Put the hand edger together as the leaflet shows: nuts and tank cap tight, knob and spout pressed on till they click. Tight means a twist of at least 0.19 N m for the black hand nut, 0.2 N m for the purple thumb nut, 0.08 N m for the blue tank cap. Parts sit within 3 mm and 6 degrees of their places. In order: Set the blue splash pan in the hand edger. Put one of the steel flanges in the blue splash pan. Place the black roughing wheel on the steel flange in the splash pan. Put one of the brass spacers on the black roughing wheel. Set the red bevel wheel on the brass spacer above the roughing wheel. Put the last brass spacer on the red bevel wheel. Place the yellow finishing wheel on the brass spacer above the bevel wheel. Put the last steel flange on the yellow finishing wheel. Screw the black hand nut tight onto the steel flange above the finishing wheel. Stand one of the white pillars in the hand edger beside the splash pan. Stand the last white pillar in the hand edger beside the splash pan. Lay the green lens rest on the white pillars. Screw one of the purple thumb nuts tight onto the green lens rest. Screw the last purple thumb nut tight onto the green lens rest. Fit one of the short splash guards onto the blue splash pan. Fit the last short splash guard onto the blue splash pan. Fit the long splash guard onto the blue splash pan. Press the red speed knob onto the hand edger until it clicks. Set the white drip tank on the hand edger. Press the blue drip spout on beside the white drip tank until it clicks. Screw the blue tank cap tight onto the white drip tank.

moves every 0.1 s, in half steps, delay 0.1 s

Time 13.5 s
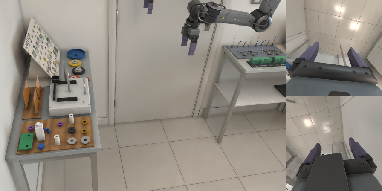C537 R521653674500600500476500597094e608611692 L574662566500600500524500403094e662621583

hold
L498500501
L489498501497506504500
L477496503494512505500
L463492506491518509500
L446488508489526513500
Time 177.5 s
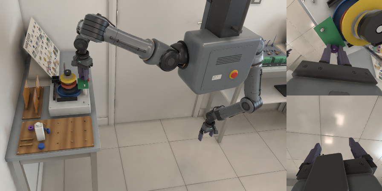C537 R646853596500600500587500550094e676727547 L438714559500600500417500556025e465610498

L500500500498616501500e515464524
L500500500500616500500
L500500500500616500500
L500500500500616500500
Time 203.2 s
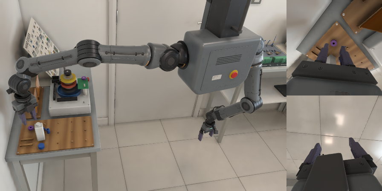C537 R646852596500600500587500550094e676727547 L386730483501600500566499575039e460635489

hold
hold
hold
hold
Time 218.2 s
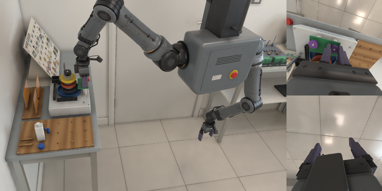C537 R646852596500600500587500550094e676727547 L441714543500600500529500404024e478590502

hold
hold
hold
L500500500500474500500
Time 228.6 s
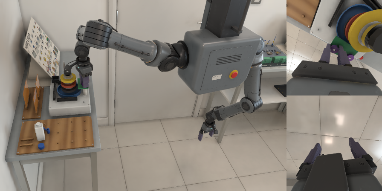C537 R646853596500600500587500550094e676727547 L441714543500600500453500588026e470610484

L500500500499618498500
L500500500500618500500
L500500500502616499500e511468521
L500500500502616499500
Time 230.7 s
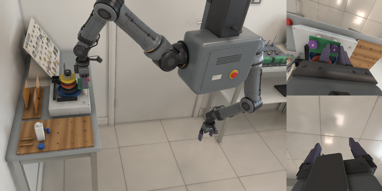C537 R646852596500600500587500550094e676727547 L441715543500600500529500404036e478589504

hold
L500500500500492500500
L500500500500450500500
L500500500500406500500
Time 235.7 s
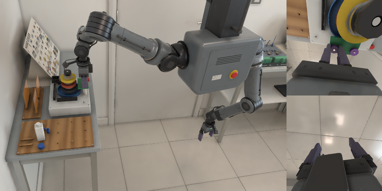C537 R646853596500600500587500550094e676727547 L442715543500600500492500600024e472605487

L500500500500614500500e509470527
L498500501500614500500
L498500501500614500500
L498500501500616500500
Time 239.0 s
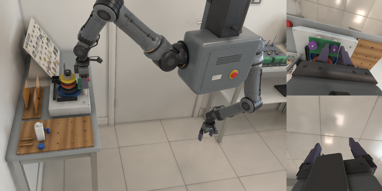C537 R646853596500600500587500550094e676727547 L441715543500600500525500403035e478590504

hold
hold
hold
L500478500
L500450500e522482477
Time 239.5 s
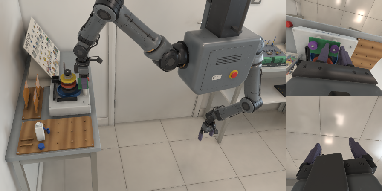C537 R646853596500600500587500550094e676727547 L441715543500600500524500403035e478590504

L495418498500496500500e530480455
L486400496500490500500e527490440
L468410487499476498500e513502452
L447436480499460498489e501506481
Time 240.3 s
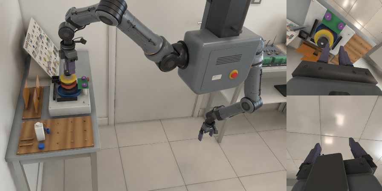C537 R646852596500600500587500550094e676727547 L423691536501600500565500424024e480590493

L393556459498420501500
L396560462498422501500
L407558465499430503500
L418552468499438503500
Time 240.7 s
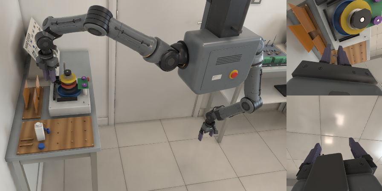C537 R646852596500600500587500550094e676727547 L400701528501600500597499476024e467606500

L429544472499448503500
L442536476499458503500
L460524485501470502500
L481512494
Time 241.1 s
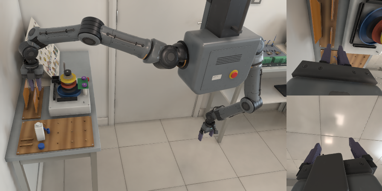C537 R646852596500600500587500550094e676727547 L384711521501600500599499517024e459621509

hold
L498500501498500501500
hold
hold
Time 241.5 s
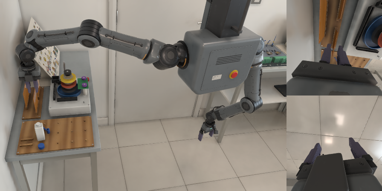C537 R646853596500600500587500550094e676727547 L382712520500600500597500523024e459623511

L502518499
L503534501
L503540501
L501536502
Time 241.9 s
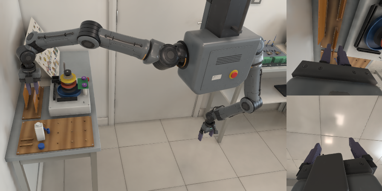C537 R646853596500600500587500550094e676727547 L382716520500600500597500523024e458625511

L500522500501500502500
hold
hold
L500500500500500500476
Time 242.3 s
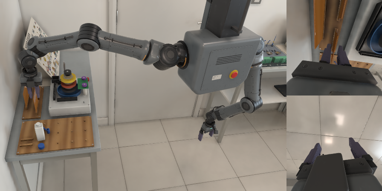C537 R646852596500600500587500550094e676727547 L382721521500600500597500523024e458627510

hold
hold
hold
hold
hold
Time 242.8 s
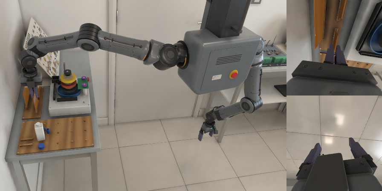C537 R646853596500600500587500550094e676727547 L382721521500600500597500523003e458627510

hold
hold
L500478500
L500454500500498500500
L505432502500490500500
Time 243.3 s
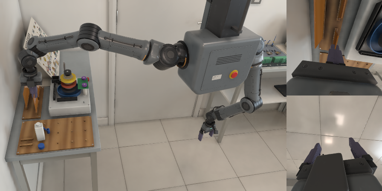C537 R646852596500600500587500550094e676727547 L382719521500600500597500523002e458626510

L520422503499478498500e513460486
L539434506499458498500
L557456509499438498500
L568478509499424498500e525474431
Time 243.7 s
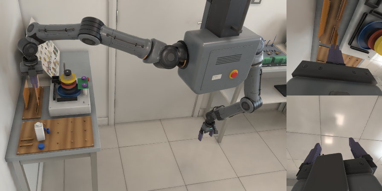C537 R646852596500600500587500550094e675727548 L386704522499600500591501540002e461618505

L573492509499416498500e530466437
L577498509501412497500e529478435
L579500513502410499500e524498433
L579500513500410500500e527494443
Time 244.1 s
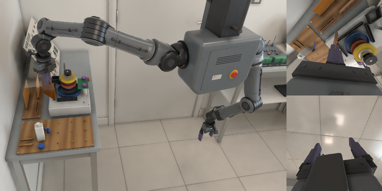C537 R646853596500600500587500550094e676727547 L402701524500600500550500586002e467612490

L576500512499412498500e530476462
L561500509501428497500e523478475
L542500507502450499500
L522500504500472500500
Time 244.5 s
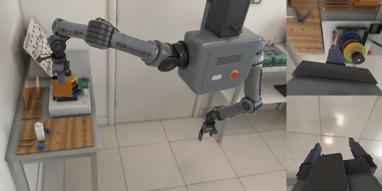C537 R646852596500600500587500550094e676727547 L418701526500600500489500599002e472609480

hold
hold
L500510500
L500522500499502498500
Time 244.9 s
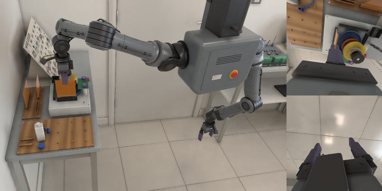C537 R646853596500600500587500550094e676727547 L421701527500600500477500597002e473609478

L500530500
L500530500
L500518500
L500506500501500502510
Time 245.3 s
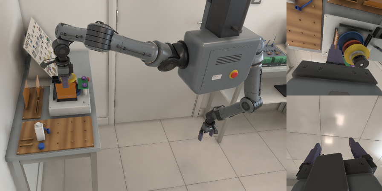C537 R646852596500600500587500550094e676727547 L421707527501600500478500598002e472612479

L500502500500500500506
L500498500
L500486500
L500472500
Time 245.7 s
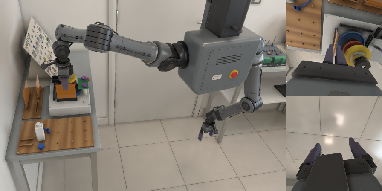C537 R646853596500600500587500550094e676727547 L421708527501600500478500598012e471612479

L500464500
L500466500
L500480500
hold
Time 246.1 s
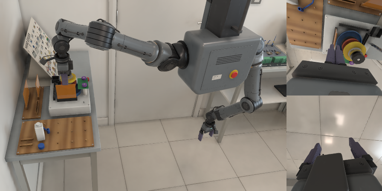C537 R646853596500600500587500550094e676727547 L421701526501600500478500598006e473609479

hold
hold
L500482500
L500464500e514472506
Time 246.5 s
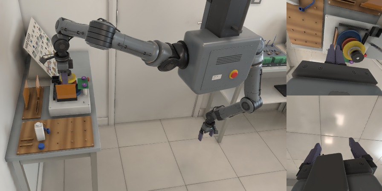C537 R646853596500600500587500550094e676727547 L421700527501600500478500598006e473609479

L500458500e520458512
L500462500e516466510
L500476500e509484504
hold
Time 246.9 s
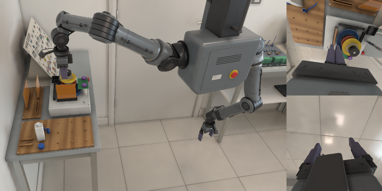C537 R646852596500600500587500550094e676727547 L421692527500600500478500598006e477602481

hold
hold
B501500500
B509498500
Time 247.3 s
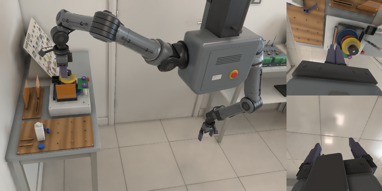C537 R646853596500600500587500550094e676727547 L421691527501600500478500598006e477601481

B523496500
B538493500
B548492501
B551491501
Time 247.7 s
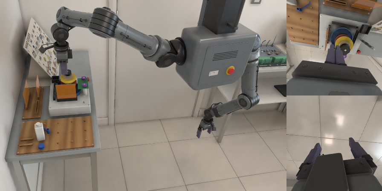C537 R643853607500600500587500550094e674727556 L419691538501600500478500598006e475602490

B548491500
L500500496500500500500 B539493500
B526496500
B511498500
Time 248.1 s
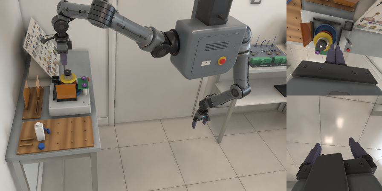C537 R638852629500600500587500550094e669727577 L414691558501600500478500597006e470602510

hold
hold
hold
L500500504
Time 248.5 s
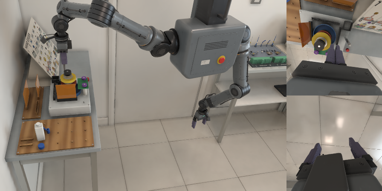C537 R639853628500600500587500550094e668727580 L414691558501600500478500597006e469602513

hold
hold
hold
hold
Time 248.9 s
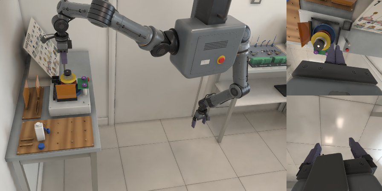C537 R638853629500600500587500550094e668727580 L414691559501600500478500597006e469602513

hold
L496486500500496500500
L488478499500486500518
L470490498500464500500e495490525
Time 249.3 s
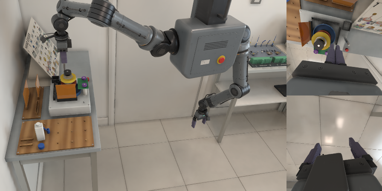C537 R638852629500600500587500550094e668727580 L413689559501600500475500597006e469601513

L448510500500442500500e478506536
L429532499500422500500
L419548500500410500500
L421554496498410501500
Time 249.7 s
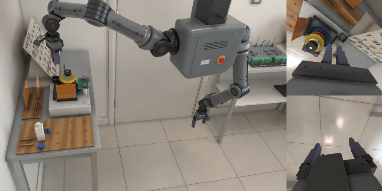C537 R638852629500600500587500550094e668727580 L400693559501600501432500573024e464604520

L426554496499414503500
L431552498499420503500
L434548499500424500500e474536570
L436546498500428500500e480526578
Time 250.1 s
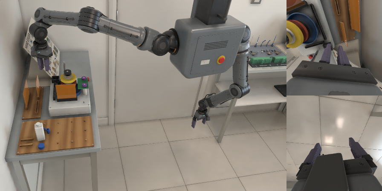C537 R638853629500600500587500550094e668727580 L384705558500600500401500517024e454618531

L445538499499442503500e483530563
L460528501499456503500
L479514502501476502500
L492506502
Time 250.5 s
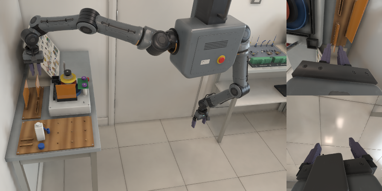C537 R638853629500600500587500550094e668727580 L374712558500600500403500477024e450625546

hold
L500500500500500500500
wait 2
L498516501500502500500
L498532501498504501500
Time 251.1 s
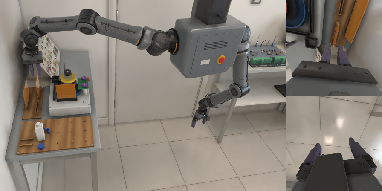C537 R638853629500600500587500550094e668727580 L373713558500600500403500475024e450626546

L502540499
L502536499
L500522500
hold
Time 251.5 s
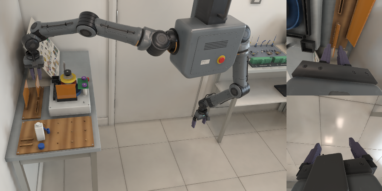C537 R638852629500600500587500550094e668727580 L373720558500600499403500477024e449630547

hold
L500500500501500502476
hold
hold
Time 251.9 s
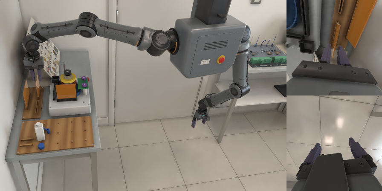C537 R638852629500600500587500550094e668727580 L373721558499600500403499477024e449630546

hold
hold
hold
hold
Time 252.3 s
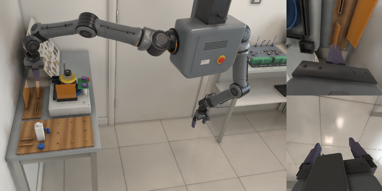C537 R638852629500600500587500550094e668727580 L373721558499600500403499477002e449630546

hold
L499476498
L500450500
L504426503499506498500
L513414502499516498500
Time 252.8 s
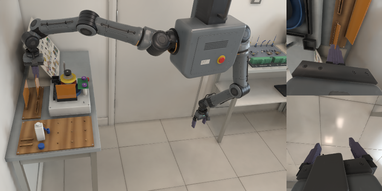C537 R638853629500600500587500550094e668727580 L373714558499600500403499478002e450627545

L535426506500536500500
L559450510499556498500
L574476511499572498500
L582492514501582497500e529464431
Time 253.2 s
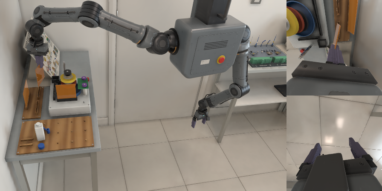C537 R638853629500600500587500550094e668727580 L383699560499600500401499511002e454614539

L588500517501588497500e529470435
L592504517499592498500e534464448
L592506517500594500500e538458460
L592506515501592497500
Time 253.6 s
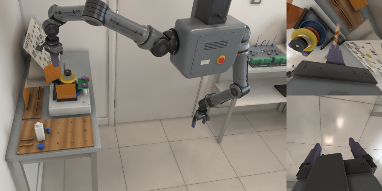C537 R638853629500600500587500550094e668727580 L402700563500600500431500572002e462606525

L576504512499576498500
L553504511500554500500
L529502507502530499500
hold
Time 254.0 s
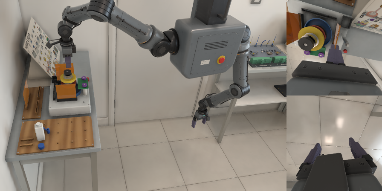C537 R638852629500600500587500550094e668727580 L417701566500600500475500597002e468598520

L502498499499502498500
hold
L498500501
L501510502
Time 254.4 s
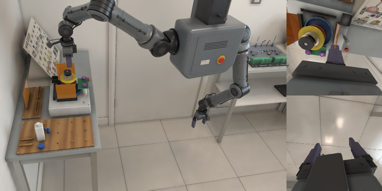C537 R638852629500600500587500550094e668727580 L418701566501600500477500597002e469598520

L503522501501498502500
L503528501
L500530500
L500530500
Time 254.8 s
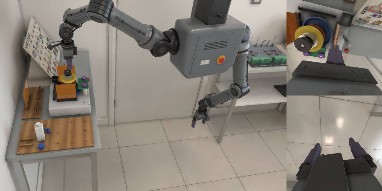C537 R638853628500600500587500550094e668727580 L418704566501600500476500597002e468600519

L505530502499500503510
L512528501498500501505
L514526502
L514514502
